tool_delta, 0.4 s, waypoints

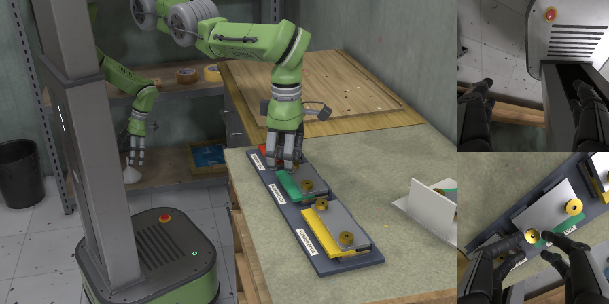R 93 541 882, 0 100 0, -36 0 -93, 27, tips 18 -21 146, 18 22 147, -18 21 146, -18 -20 146. L -422 913 1579, -36 91 -22, 53 0 -85, 126, tips 18 74 147, 18 -74 147, -18 -74 147, -18 74 147. Base. Camera 1465, -3 50 86, 100 5 0

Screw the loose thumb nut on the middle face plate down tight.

R500499500500500502489t500504500i500493500m500495500r500505500 L500500500 B500500500
